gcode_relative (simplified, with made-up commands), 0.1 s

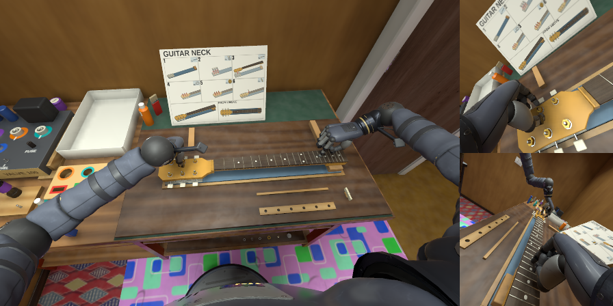R 469 -396 931, -7 34 -94, 9 94 33, 0, tips 21 44 80, 16 52 126, 6 43 75, -10 40 66, -22 39 60. L 526 93 923, 0 -1 -100, -100 5 0, 10, tips 15 -29 124, 15 -65 126, 6 -43 73, -10 -40 65, -21 -39 59. Base. Head -9 54. Camera 121 -11 1493, 58 -9 -81, -16 -99 0

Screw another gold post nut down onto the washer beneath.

T1 G91 G1 X0.0 Y0.0 Z0.0 A0.0 B0.0 C0.0 S0.2
T1 M100 (index) 0.2 -2.0 -1.0
T2 G91 G1 X0.3 Y-0.2 Z-0.1 A-0.1 B-0.1 C7.6 S3.3
T2 M100 (thumb) 0.0 -1.0 0.0
T2 M100 (index) 0.0 1.0 0.0
